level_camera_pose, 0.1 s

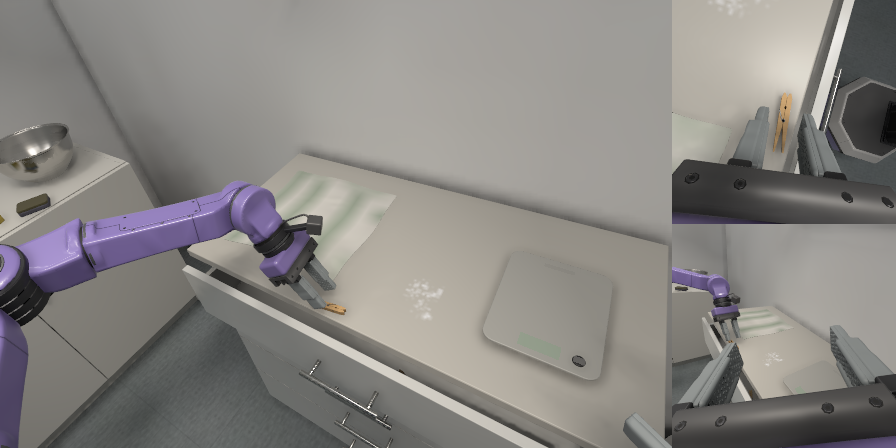R 230 298 118, -36 7 93, 87 -32 37, 94. L -88 551 431, 48 85 -21, -41 0 -91, 33. Camera 592, -8 66 74, 99 11 0
R558575280464507593587468537094 L478638358548585479459500409033

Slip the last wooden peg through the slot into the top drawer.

L479642357548585479459500409033
